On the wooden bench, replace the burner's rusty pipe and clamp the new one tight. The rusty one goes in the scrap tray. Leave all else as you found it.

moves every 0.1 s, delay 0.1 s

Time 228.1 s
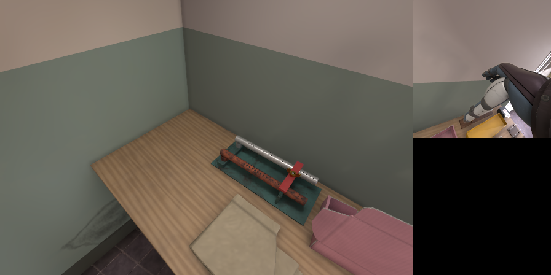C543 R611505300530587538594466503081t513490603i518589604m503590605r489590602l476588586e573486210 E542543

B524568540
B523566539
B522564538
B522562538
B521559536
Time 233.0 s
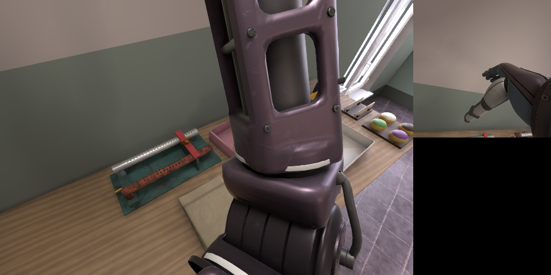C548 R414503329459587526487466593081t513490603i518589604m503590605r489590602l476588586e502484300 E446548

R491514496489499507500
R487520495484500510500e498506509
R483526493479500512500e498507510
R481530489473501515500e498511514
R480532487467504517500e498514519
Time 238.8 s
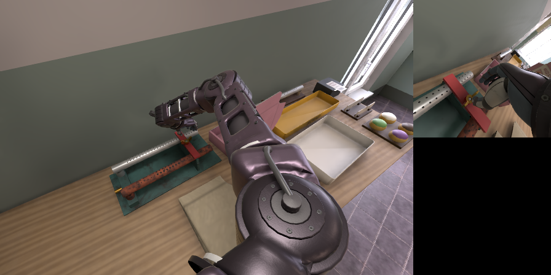C548 R476644391496600506566498575047t512512605i518570605m503572605r490573602l477574592e508563337 E446548

R500503509499506499500t500495500
hold
hold
hold
hold
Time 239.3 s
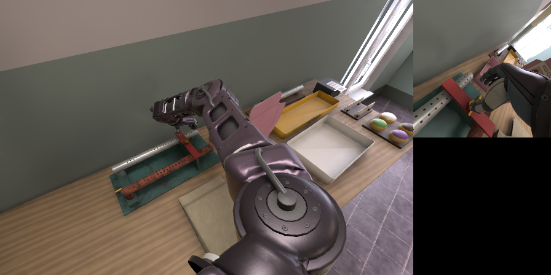C548 R476646393497600505570499572053t512507605i518572605m503572605r490573602l477574591e504566336 E446548

hold
hold
hold
R501499498
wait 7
R501511499
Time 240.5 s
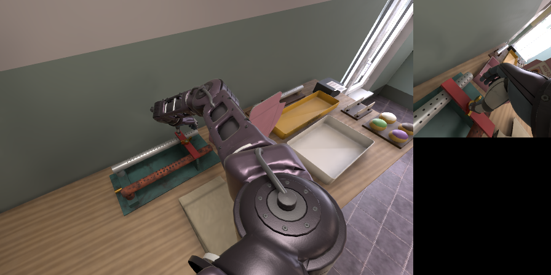C548 R476646393497600505570498572053t512507605i518572605m503572605r490573602l477574591e505566336 E446548

R502523498500501500500
R507525490500505500500
R511518483500509500500
R517510482499513500500
R518504482499515500500
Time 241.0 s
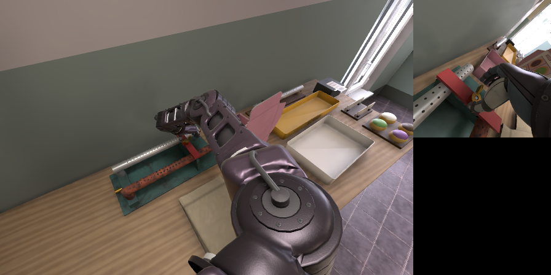C548 R481656388498600504578499562053t515507605i518572605m503572605r490573602l477574591e504572334 E446548

R508503480497510499500
R497505479496503498500t497500499e494500499
R494504485497500498500
Rt499500500
hold
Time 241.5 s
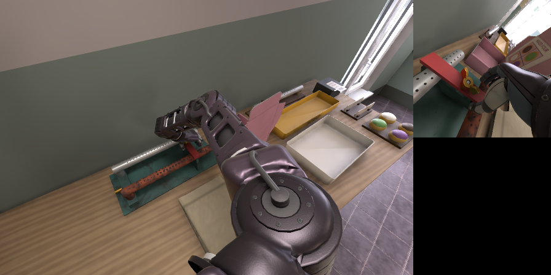C548 R481658381500600500583500555053t512506604i518572605m503572605r490573602l477574591e503572334 E446548

Rt501500500
hold
hold
hold
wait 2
R500504500499500500500t500506500i500495500m500495500r500495500l500494500
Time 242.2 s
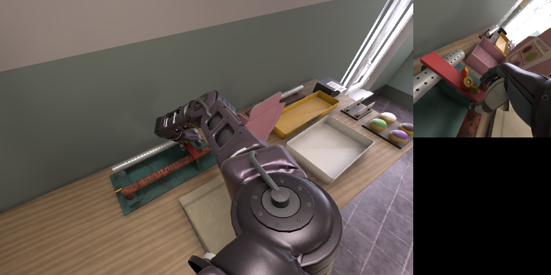C548 R481658381500600500583500555053t513507604i518572605m503572605r490573602l477574591e503572334 E446548

R500509500498500499500
R500510499498500499500t500506500i500495500m500495500r500495500l500495500
R500508499499500499500t500505500i500495500m500495500r500495500l500495500
Rt500504500i500495500m500495500r500495500l500494500
Rt500504500i500495500m500495500r500495500l500495500
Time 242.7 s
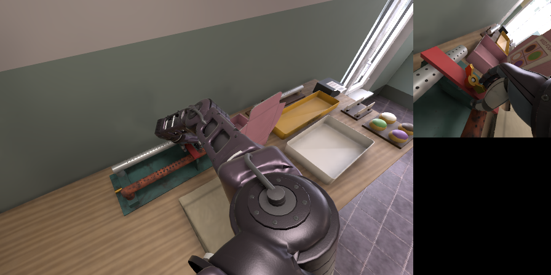C548 R481662382502600497583500555037t513515604i518564605m503564605r490565602l477564592e500577331 E446548

Rt500503500i500495500m500495500r500495500l500495500
Rt500503500i500495500m500495500r500495500l500495500
Rt500503500i500495500m500495500r500495500l500495500
R500499499500499500500t500504500i500495500m500495500r500494500l500495500
R501499499500495500500t500499500i500499500m500498500r500494500l500495500
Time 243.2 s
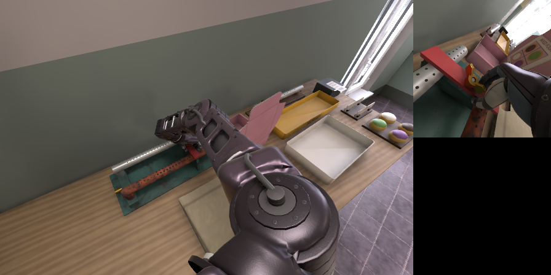C548 R481662382502600497583500556028t513517604i518557606m503557605r490557603l477557592e500577332 E446548

R502499500501491501500t501517496i500491498m500497499r500497499l500497500
R503499501502487502500t503535487i499483494m500493497r500495498
R504499502502483502500t505545476i499476490m500489495r500494498
R504498503502482502500t504543477i499476489r501494498
R505498503502482502500t504544476i500473489m501487495l500498500
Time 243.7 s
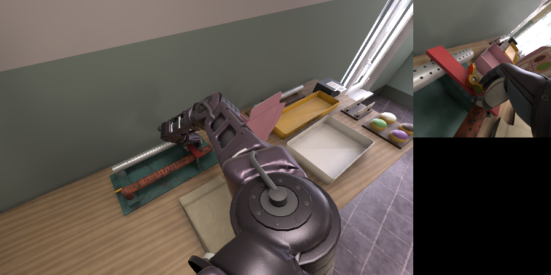C548 R483662383500600500566500575023t514520604i519556605m503556605r489555602l477554592e508573335 E446548

R504499503502482502500
R502499503501482502500i494475489r500494498
R502499503501482502500t505544475
R502499504501482502500
R502499504501482503500
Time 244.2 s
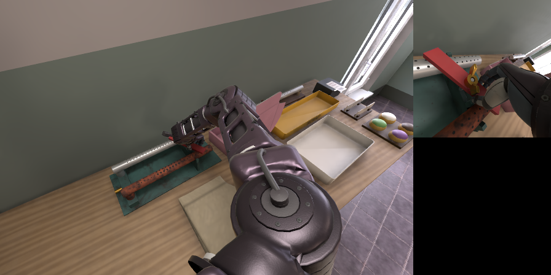C548 R484662385496600501538500593023t514520604i520556606m504556605r490555602l477552592e517570336 E446548

R502499504501482503500
R501499504501482503500
R501499504501482503500
R500499504501482503500
R500499504500482503500i497474488r500495499
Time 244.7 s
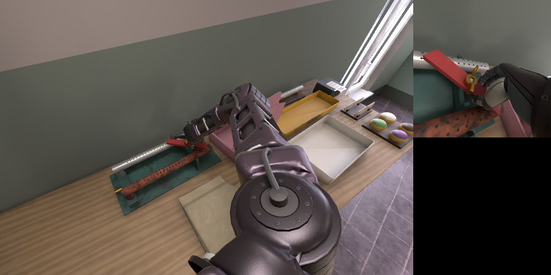C548 R484662388491600500505500600023t514520604i520556606m504556605r490555602l477552591e524569337 E446548

R500499504500482502500
R499499505500482502500
R499499506500482502500
R499498506501483502500l501498500
R498498506501483501500
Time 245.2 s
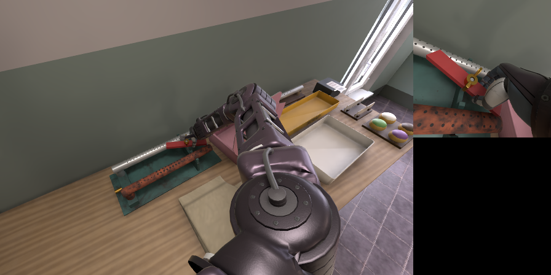C548 R484662390489599496471500596023t514520604i515556605m503555605r489555602l477551592e526569336 E446548

R498498505500483500500
R497497505500482500500
R496497505500483501500
R496498504500487501500
R497497503500490501500e495508498
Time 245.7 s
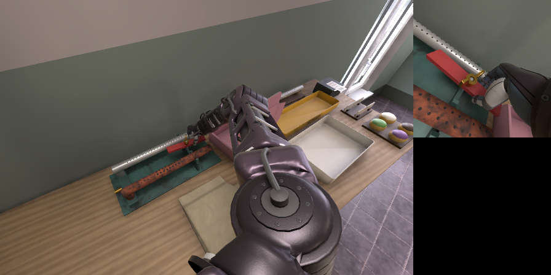C548 R483662392490599493444500583023t514520604i515556605m503555605r489554602l477550592e522570336 E446548

R498497502
R499498501500499500500t504544475l499500500
hold
hold
R498509501
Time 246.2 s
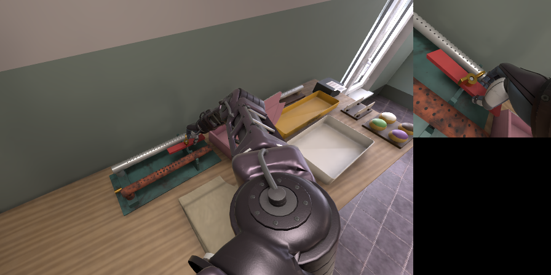C548 R483662393491599492438501578023t513520604i515556605m503555605r489555602l477550592e521572336 E446548

R499519501
R499518500502501499500
R499511500504501497500
R499505500504501496500
R499501500
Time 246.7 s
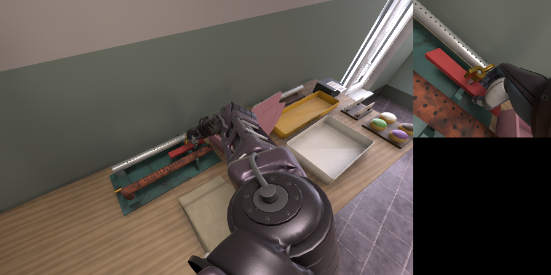C548 R483670393494600495438500578023t513520604i515556605m503556605r489555602l477551592e517580333 E446548

R499500500502501498500
R499500500502501498500
Rt503544475r501495499
hold
hold
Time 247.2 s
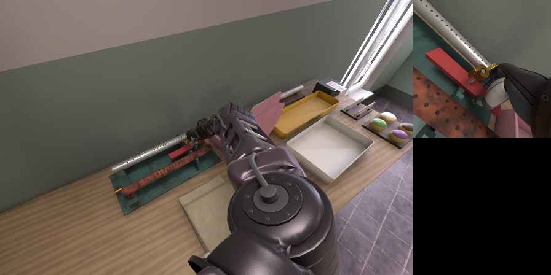C548 R483671393497600497438500578023t512520604i515556605m503556605r489555602l476551592e516580333 E446548

Rt501525491i501486495m500494498r500497499
R500497500t501500500i500500501m500499500r500499500
R501487501501502499500t500498500i500502500m500502500r500502500l500502500
R502474501t500497500i499504500m500504500r500504500l500505500
R503461500501502499500t500492499i500510499m500511500r500510500l500515500
R504455498501502499500t500494500i501508500m500508500r500509500
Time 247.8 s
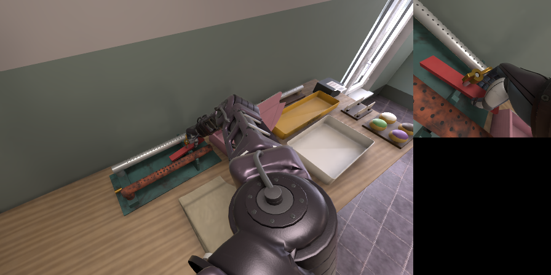C548 R483665393498600498439500579029t513517604i515558606m503558605r489557602l477553592e519573335 E446548

R503464496501502500500t500497500i502504500m500504500l500510500
R500476494t500501500
R498481493501500501500t500502500i501500500
R498481493501500501500i501500500
R496486490501501502500e522499497
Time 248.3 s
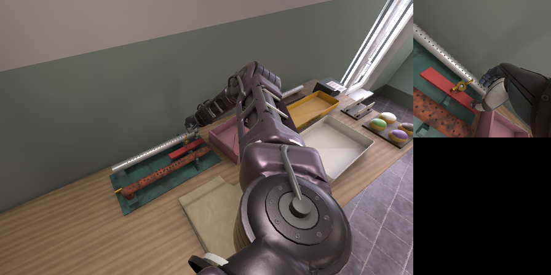C548 R484648392497600501441497581040t513512604i517565606m503565605r489566602l476567592e529555338 E446548

R491495483501500504500e527512494
R488501477503500506500e525518493
R485502475504500508500e520518493
R481504470505500510500
R476506463506499511500
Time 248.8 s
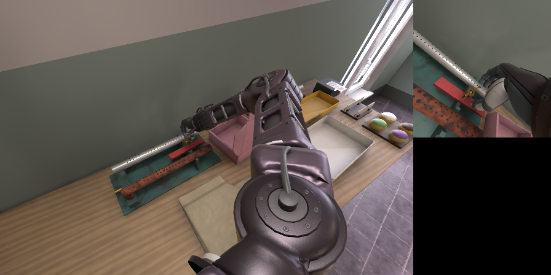C548 R477646382487599506442488581040t513513604i518565606m503565605r489566602l476567592e541563335 E446548

R473506459506499513500
R472507457506499514500
R473507458506499514500
R474508459506499514500e490523496
R481514469504499510500e488522496
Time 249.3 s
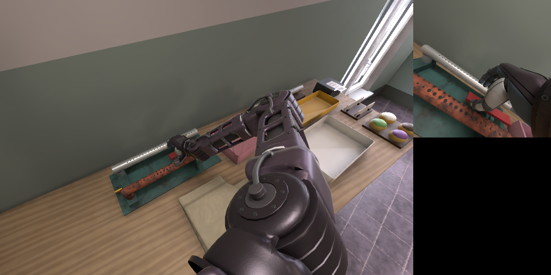C548 R463650361465592517447466577040t513513604i518565606m503565605r489566602l476567592e540574332 E446548

R489519483502499505500
R495515493501500502500
hold
hold
hold
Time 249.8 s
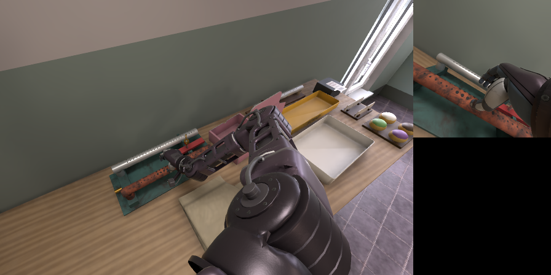C548 R459656355458589519449459576040t513513604i518565606m503565605r489566602l476567592e537580330 E446548

hold
R500500499
R499500500
hold
hold
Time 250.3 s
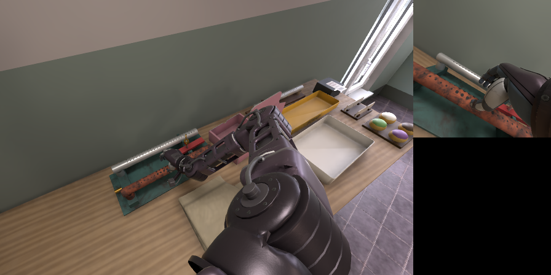C548 R459656355458589519449459576040t513513604i518565606m503565605r489566602l476567592e537580330 E446548

hold
Rt500493500i500507500m500508500r500507500l500507500
Rt500489500i500512500m500512500r500512500l501510499
Rt500490500
Rl500504499
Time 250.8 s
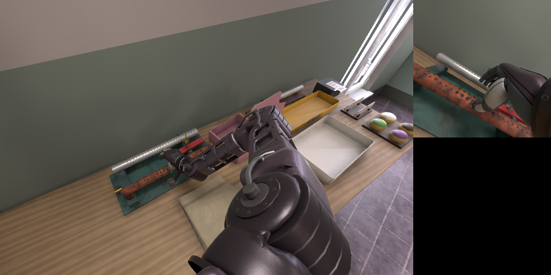C548 R458656355458589519449459576056t513505604i518574606m503574605r489575603l477575591e537580330 E446548

Rm500502500l500502499
hold
hold
hold
Rl499503499
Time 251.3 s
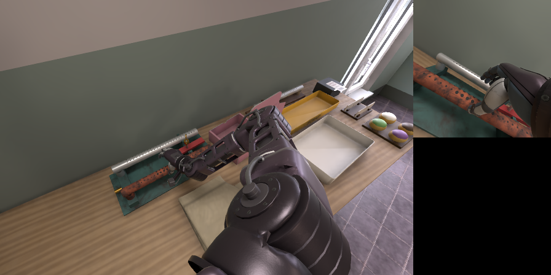C548 R458656355458589519449459576063t513502604i518577606m503577605r489578602l478576591e537580330 E446548

R499503499t500506500i500496500m500495500r500496500l499495500
R496514500
R494525501t500506500m500495500r500496500
R493529502t500505500i500496500m500495500r500495500l500495500
R493526502t500505500m500495500l500494500
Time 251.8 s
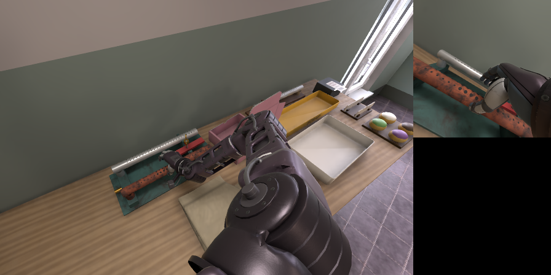C548 R457663356458589519449459576052t513508604i518573606m503572605r489574602l477570592e532587328 E446548

R495520500t500505500i500496500m500495500r500495500l500494500
R496514499t500504500i500496500m500495500r500495500l500495500
R498508500t500504500i500496500m500495500r500495500l500495500
R499503500t500504500i500495500m500495500r500495500l500495500
R499500499501500500500t500504500i500495500m500495500r500495500l500495500e497499501
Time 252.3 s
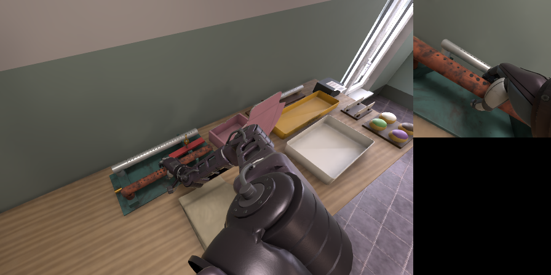C548 R455672357458589519449459576040t513514604i517567606m503564605r489567602l477562592e529592326 E446548

Rt500504500i500494500m500495500r500495500l500495500
Rt500504500i500494500m500495500r500494500l500495500
Rt500504500i500494500m500495500r500494500l500495500
Rt500504500i500494500m500495500r500494500l500495500
Rt499504500i500494500m500495500r500494500l500501500
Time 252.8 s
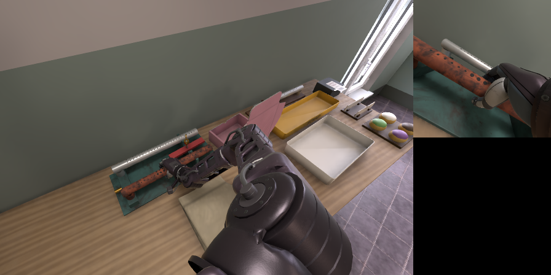C548 R455672357458588520449459576024t513520604i517558606m503556605r489557602l477554592e528592326 E446548

Rt499504500i500493500m500495500r500494500l500501500
Rt500499500i500493500m500495500r500494500
Rm500495500r500494500
Ri500499499m500495500r500494500
Rm500495500r500494500
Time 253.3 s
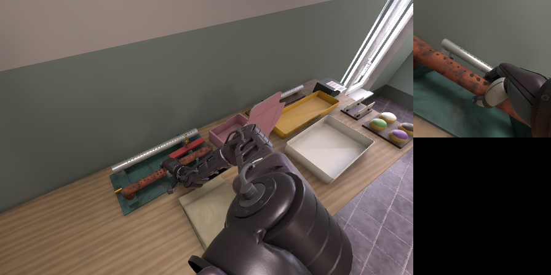C548 R455672357458588520449459576017t513520605i518551606m503548605r489548603l477554592e528592326 E446548

Rm500495500r500495499
Rt500507499i500495499m500499499
Rt501515496i500491497m500499498r501497499
Rt502521493i499488496m500498497r501497499l500499500
Rt501520494i499488496r501496498
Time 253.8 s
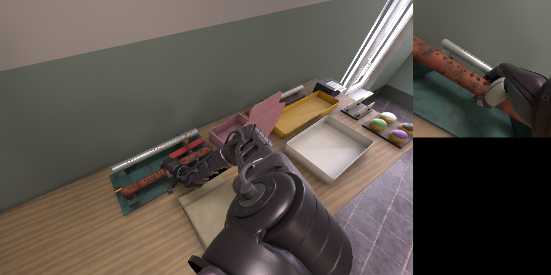C548 R455672357458589520449459576012t513522604i518550605m503544604r489543602l477554592e528592326 E446548

R500497499t501518495
R500488499l500499500
R500477499
R500463498
R501451498
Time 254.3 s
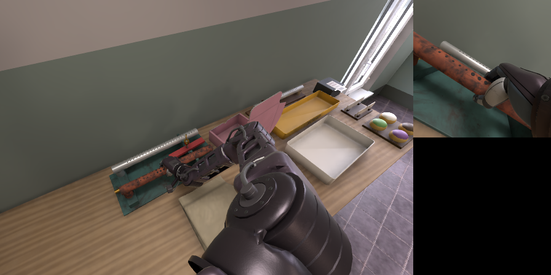C548 R455666356458589520449459576009t513524604i517549605m503543603r490543602l476553592e532587328 E446548

R501445498e518464513
R500444498
R500445498
R500445498
R500445498m501499500r500498499l501499500
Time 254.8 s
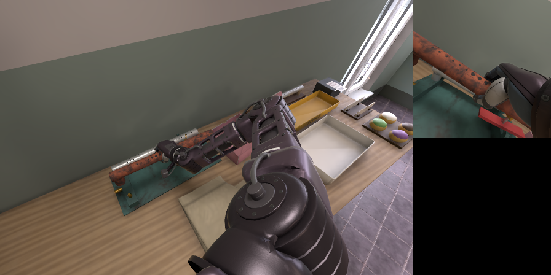C548 R455639356458588520449459576009t513524604i517549605m503543603r490543602l476553592e542570332 E446548

R500445498
R500445499
R500446498
R500446498
R500445498
